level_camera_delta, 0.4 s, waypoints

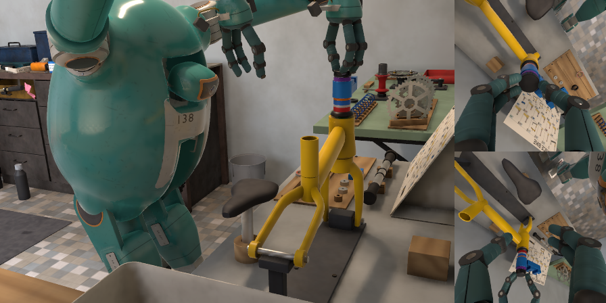R 39 130 964, 24 96 12, -44 0 90, 58, tips 0 -38 145, 12 37 147, -12 37 147. L 234 140 1014, -1 100 0, -37 0 93, 27, tips 0 22 146, 12 -22 147, -12 -22 147. Base. Camera 522, -2 30 95, 100 6 0

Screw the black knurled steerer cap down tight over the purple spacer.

R500500500500500500499t500501500i500500500m500500500 L500502500500506500513t500507500i500494500m500494500 B500500500
